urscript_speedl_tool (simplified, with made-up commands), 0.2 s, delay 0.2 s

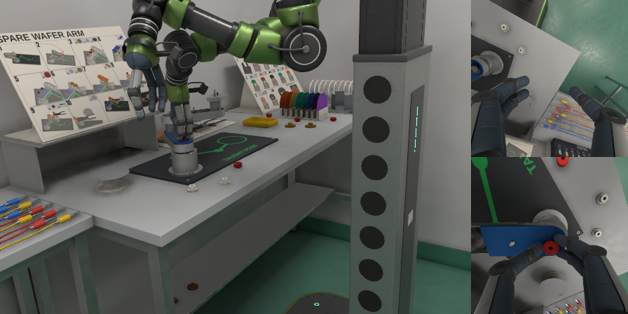R -165 291 1166, 1 100 -1, 43 -1 -90, 16, tips 0 -17 144, 12 15 147, -12 16 146. L -196 173 930, 0 100 0, -24 0 -97, 62, tips 0 40 146, 12 -39 146, -12 -39 147. Base. Camera 403, -2 30 95, 100 6 0

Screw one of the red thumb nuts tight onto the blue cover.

right: speedl(in_tool([0.002, -0.004, -0.001, 0.00, 0.01, 1.37]), a=5)
right: rq_move(254)
right: set_thumb([0.000, 0.000, 0.000])
right: set_index([0.000, 0.000, 0.000])
right: set_middle([0.000, 0.000, 0.000])
left: speedl(in_tool([0.000, 0.000, 0.000, 0.00, 0.00, 0.00]), a=5)
left: rq_move(128)
left: set_thumb([0.000, 0.000, 0.000])
left: set_index([0.000, 0.000, 0.000])
left: set_middle([0.000, 0.000, 0.000])
set_base([0.000, 0.000, 0.00])
